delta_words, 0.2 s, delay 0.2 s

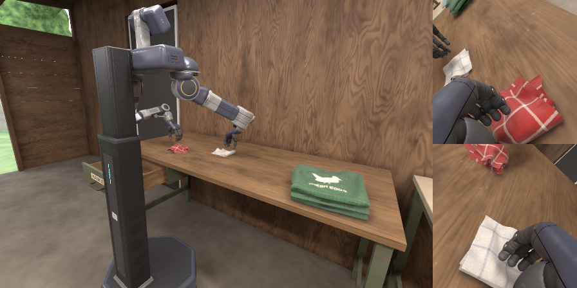R 104 375 1328, 0 100 0, -78 -1 62, 43, tips 15 18 124, 21 75 126, 4 76 125, -13 76 122, -28 78 110. L -305 365 1463, 0 100 0, -80 0 59, 48, tips 15 -15 124, 21 -79 126, 3 -78 125, -13 -79 122, -27 -81 109. Base. Camera 1243, 1 26 97, 100 -2 0

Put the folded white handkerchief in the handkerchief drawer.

R down 6 away 13 tipaway 0 close 1t500501500i500501500m500500500r500500500l500500500 L right 1 down 7 cw 2 open 3t500502500i500499500m500498500r500498500l500498500 B500500500
